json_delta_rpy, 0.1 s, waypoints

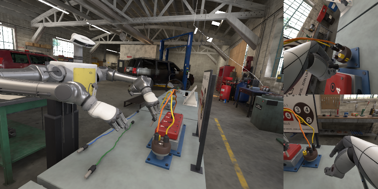R 600 -308 213, 19 56 -80, 98 -18 10, 22, tips 14 24 134, 16 78 135, 7 47 80, -11 44 71. L 682 -53 190, 34 13 -93, -61 79 -12, 2, tips 16 -36 133, 17 -61 135, 7 -48 68, -11 -46 60. Base. Camera 871 -805 461, -34 92 -18, 93 36 8

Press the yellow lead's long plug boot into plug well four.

{"right": {"position": {"x": 0.5, "y": 0.0, "z": -0.1}, "rotation": {"roll": 0.5, "pitch": 0.0, "yaw": -0.1}, "grip": 0.21, "thumb": {"thumb_x": 0.3, "thumb_y": -0.2, "thumb_z": 0.0}, "index": {"index_x": -0.3, "index_y": -0.1, "index_z": -0.1}, "middle": {"middle_x": -0.4, "middle_y": 0.2, "middle_z": 0.0}, "ring": {"ring_x": 0.0, "ring_y": 0.0, "ring_z": 0.1}}, "left": {"position": {"x": 54.6, "y": 63.8, "z": 11.2}, "rotation": {"roll": 15.0, "pitch": -12.7, "yaw": -8.3}, "grip": 0.00, "thumb": {"thumb_x": 3.0, "thumb_y": -32.1, "thumb_z": -14.1}, "index": {"index_x": 5.8, "index_y": 29.8, "index_z": -15.3}, "middle": {"middle_x": -0.1, "middle_y": 0.3, "middle_z": -0.4}, "ring": {"ring_x": 0.0, "ring_y": 0.0, "ring_z": -0.1}}, "base": {"forward": 0.2, "left": -0.3, "turn_left": 0.0}}
